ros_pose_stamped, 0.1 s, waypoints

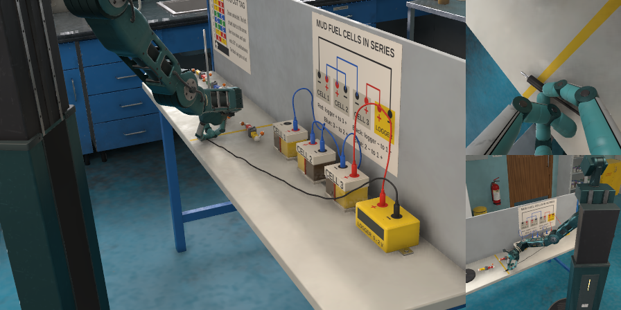R 117 568 17, -34 39 -85, 55 -65 -52, 14, tips 0 30 106, 7 4 149, -8 4 149. Base. Camera 603 -1206 743, -20 89 -40, 98 19 -7
pose: {position: {x: 0.1175, y: 0.5681, z: 0.0166}, orientation: {x: -0.904, y: -0.332, z: 0.095, w: 0.253}}
gripper: {position: 0.0143}
thumb: {thumb_x: 0.0000, thumb_y: 0.0295, thumb_z: 0.1058}
index: {index_x: 0.0070, index_y: 0.0040, index_z: 0.1489}
middle: {middle_x: -0.0076, middle_y: 0.0044, middle_z: 0.1485}
base: {forward: 0.0000, left: 0.0000, turn_left: 0.000}

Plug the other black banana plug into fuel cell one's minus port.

pose: {position: {x: 0.1179, y: 0.5679, z: 0.0211}, orientation: {x: -0.905, y: -0.333, z: 0.087, w: 0.251}}
gripper: {position: 0.0103}
thumb: {thumb_x: 0.0000, thumb_y: 0.0297, thumb_z: 0.1058}
index: {index_x: -0.0058, index_y: -0.0029, index_z: 0.1400}
middle: {middle_x: 0.0053, middle_y: -0.0025, middle_z: 0.1396}
base: {forward: 0.0004, left: 0.0000, turn_left: 0.000}
